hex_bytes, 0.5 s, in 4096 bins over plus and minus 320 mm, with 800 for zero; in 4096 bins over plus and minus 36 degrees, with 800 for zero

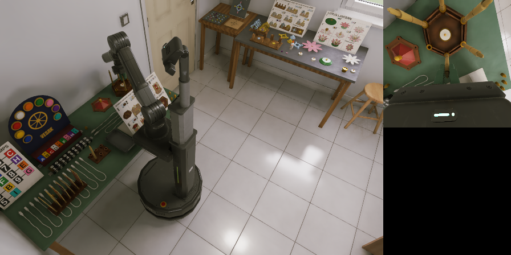R -513 1291 1508, 0 100 0, 86 0 51, 11. Base. Camera 1469, 1 78 62, 100 -1 0

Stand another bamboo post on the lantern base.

8027FD8098057F9800C8E800800800
